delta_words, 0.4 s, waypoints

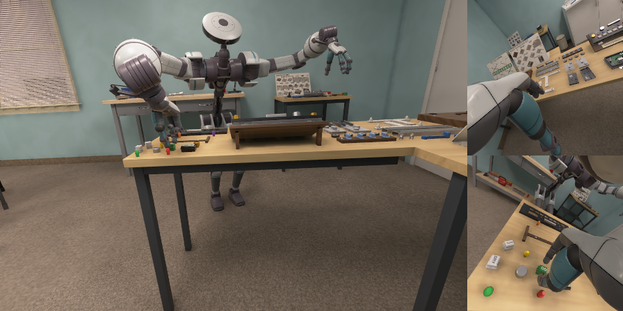R -234 172 731, 1 100 5, 28 -5 96, 15, tips 21 33 153, 23 83 155, 9 54 93. L 599 -51 1320, 0 100 0, -30 0 95, 119, tips 22 14 152, 30 -130 154, 6 -130 154. Base. Camera 969, -2 31 95, 100 5 0

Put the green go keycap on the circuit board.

R down 4 tipaway 0 close 1t500500500i500500499m500500500 L right 0 B500500500
